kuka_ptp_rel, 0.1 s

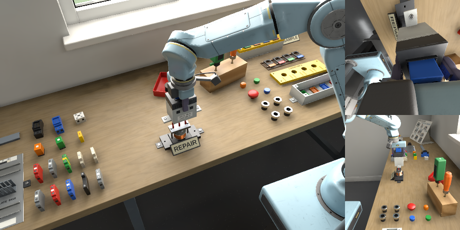R joints -30 27 28 90 -36 79 -54, 393 393 168, 0 0 -100, 100 6 0, 57. Torso joints 398. Base. Camera -157 584 727, 68 -19 -71, -32 -95 -6

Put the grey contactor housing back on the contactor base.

PTP_REL {A1 -0.34, A2 0.20, A3 -0.10, A4 -0.41, A5 -0.21, A6 0.47, A7 0.37}
GRIP(46.7)
